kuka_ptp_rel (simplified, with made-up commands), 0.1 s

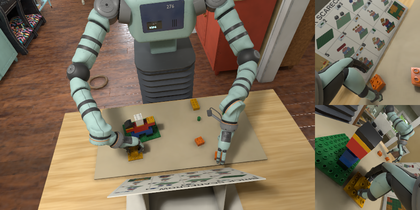R joints 51 40 -52 61 124 -78 -62, 513 -190 817, 2 0 -100, -10 99 0, 26, tips 13 18 104, 18 57 105, 3 57 105. L joints 42 32 -39 77 53 -65 38, 580 159 833, 0 0 -100, -94 33 0, 68, tips 13 1 105, 18 -79 105, 3 -79 105. Torso joints 301. Base. Camera 965 -72 1594, -67 0 -75, 9 99 -8

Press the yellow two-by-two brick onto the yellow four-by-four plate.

R: PTP_REL {A1 -0.14, A2 0.10, A3 -0.04, A4 0.43, A5 -0.16, A6 0.19, A7 0.19}
R: GRIP(10.7)
R: SET_thumb({thumb_x 0.2, thumb_y 1.9, thumb_z 0.0})
R: SET_index({index_x 0.1, index_y -1.0, index_z -0.1})
L: GRIP(68.0)
